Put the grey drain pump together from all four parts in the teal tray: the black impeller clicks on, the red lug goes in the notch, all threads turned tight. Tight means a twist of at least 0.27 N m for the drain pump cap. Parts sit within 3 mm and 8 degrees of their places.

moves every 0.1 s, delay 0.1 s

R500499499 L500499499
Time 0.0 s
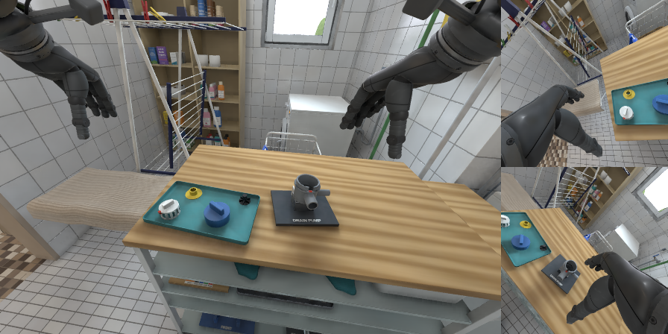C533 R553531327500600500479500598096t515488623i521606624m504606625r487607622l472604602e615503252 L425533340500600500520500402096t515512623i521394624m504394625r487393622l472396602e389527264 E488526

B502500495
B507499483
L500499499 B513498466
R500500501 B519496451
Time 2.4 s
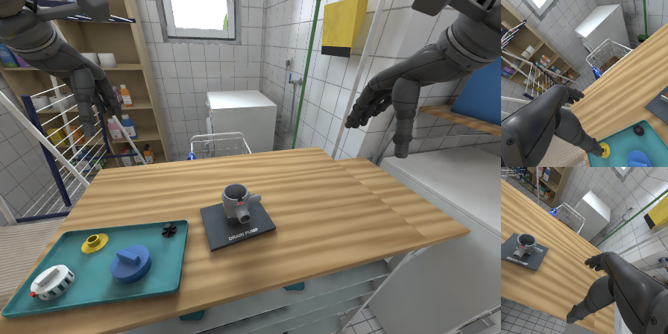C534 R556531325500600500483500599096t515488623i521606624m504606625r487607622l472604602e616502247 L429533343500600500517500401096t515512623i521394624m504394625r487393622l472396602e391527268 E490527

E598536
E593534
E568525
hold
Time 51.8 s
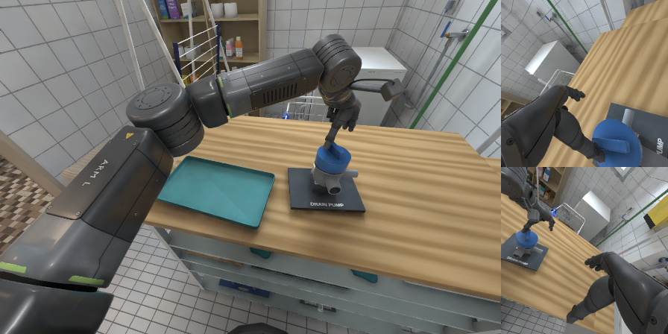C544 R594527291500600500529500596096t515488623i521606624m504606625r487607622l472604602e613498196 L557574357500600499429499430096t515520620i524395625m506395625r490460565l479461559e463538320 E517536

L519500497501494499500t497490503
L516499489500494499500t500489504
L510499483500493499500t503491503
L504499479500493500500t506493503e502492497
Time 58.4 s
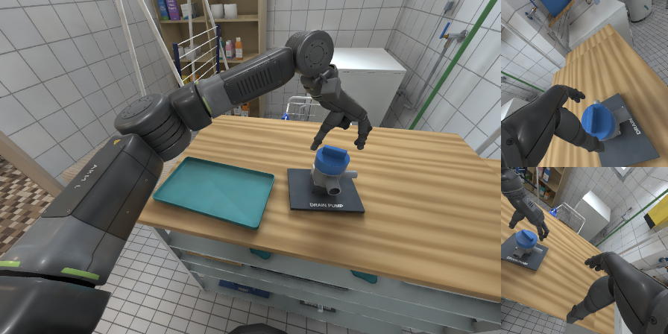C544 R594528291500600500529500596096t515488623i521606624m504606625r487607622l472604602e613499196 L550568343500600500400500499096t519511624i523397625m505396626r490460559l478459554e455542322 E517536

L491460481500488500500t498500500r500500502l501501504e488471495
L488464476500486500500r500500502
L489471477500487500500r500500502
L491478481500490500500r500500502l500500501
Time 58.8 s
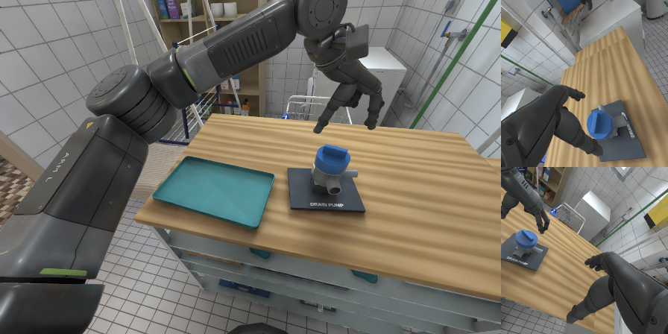C544 R594527291500600500529500596096t515488623i521606624m504606625r487607622l472604602e613499196 L547553336499600500401499484096t516512623i523396625m506394626r490460563l479461559e451530320 E517536

L495488489500494500500r500500502
hold
hold
L498499500
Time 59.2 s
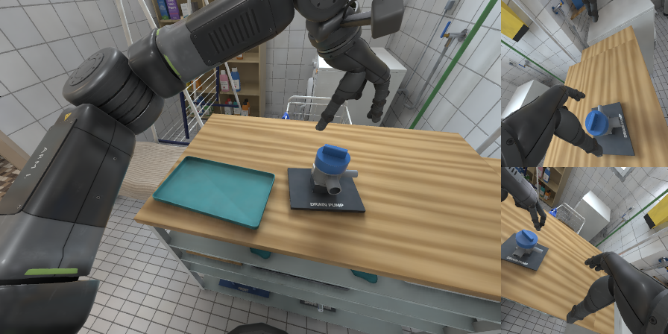C544 R594527291500600500529500596096t515488623i521606624m504606625r487607622l472604602e613499196 L545547331500600500404500474096t516512623i523396625m506394626r490460566l478461560e449526319 E517536

hold
hold
hold
L499498499
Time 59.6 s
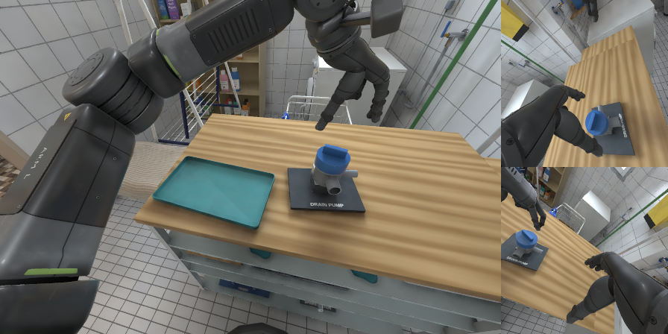C544 R594527291500600500529500596096t515488623i521606624m504606625r487607622l472604602e613499196 L545547331499600500403499474096t516512623i523396625m506394626r490460566l478461560e449526319 E517536

hold
hold
hold
hold
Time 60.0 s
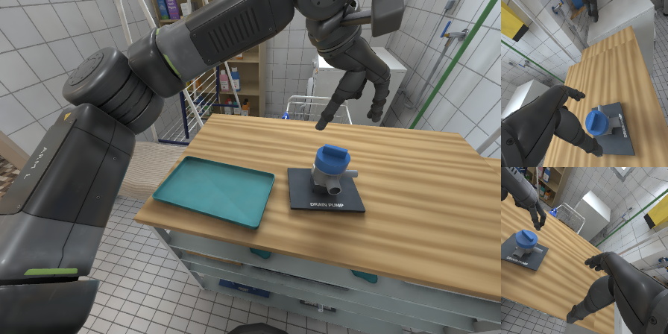C544 R594527291500600500529500596096t515488623i521606624m504606625r487607622l472604602e613499196 L545547331499600500403499474096t516512623i523396625m506394626r490460566l478461560e449526319 E517536

done
